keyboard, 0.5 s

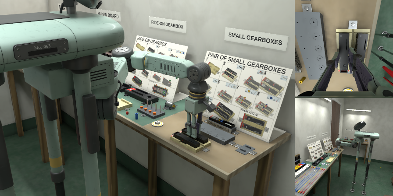R 187 585 1097, -1 100 1, -76 0 -65, 24. Base. Camera 628, 0 37 93, 100 1 0

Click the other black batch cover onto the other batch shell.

> a1 w1 z15
